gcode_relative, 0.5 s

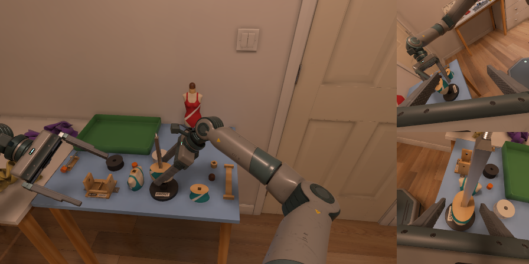R 676 -159 104, 12 65 -75, 98 -19 0, 92. L 545 17 242, -24 -86 -46, -84 42 -34, 128. Base. Camera 81 -215 719, 79 -11 -60, -14 -99 -1

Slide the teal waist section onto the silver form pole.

T1 G91 G1 X-27.5 Y-82.1 Z40.0 A-3.1 B0.8 C-3.2 S68.2
